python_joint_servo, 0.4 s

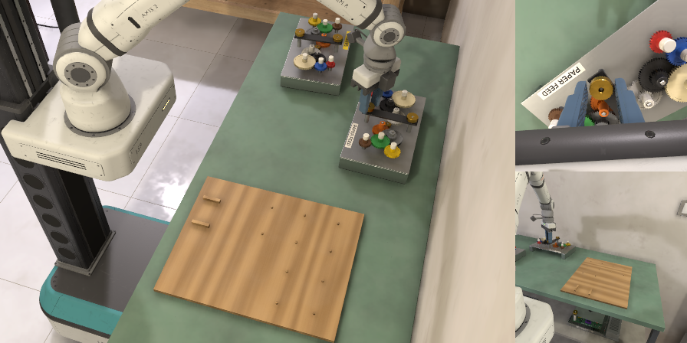R joints -21 47 80 0 54 -127, 654 227 948, -1 0 -100, 54 84 0, 30. Torso joints 545. Base. Camera 714 -822 1893, -20 62 -76, 95 31 0
arm.servo_j([-0.364, 0.816, 1.394, 0.006, 0.939, -2.216])
arm.gripper.move(0.030)
torso.move(0.545)
base.move(0.000, 0.000, 0.000)

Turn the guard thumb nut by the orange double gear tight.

arm.servo_j([-0.365, 0.812, 1.400, 0.004, 0.931, -2.912])
arm.gripper.move(0.019)
